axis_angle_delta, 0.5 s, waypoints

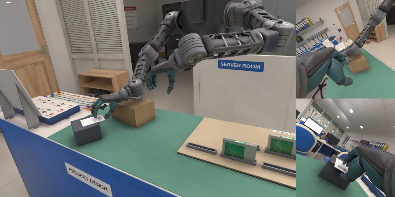R 780 -48 82, 62 -14 -78, 75 -18 63, 29, tips 15 25 124, 24 69 125, 6 69 125, -10 40 66. L 603 195 216, -8 -29 -95, -27 93 -26, 51, tips 15 -14 125, 21 -79 126, 4 -80 126, -13 -80 121. Base. Camera 1103 745 465, -57 -74 -36, -76 64 -10

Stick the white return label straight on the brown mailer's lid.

right position: 0.3 -0.1 0.0; rotation: 0.37 0.64 -0.67 0.6; gripper: 2.4; thumb: 0.0 0.5 0.0; index: 0.0 -0.5 0.0; middle: 0.0 -0.5 0.0; ring: 0.0 0.0 0.0
left position: 0.0 0.0 0.0; rotation: -0.76 -0.50 -0.41 0.5; gripper: 5.2; thumb: 0.0 0.0 0.0; index: 0.0 0.0 0.0; middle: 0.0 0.0 0.0; ring: 0.1 0.0 0.1
base: 0.0 0.0 0.0
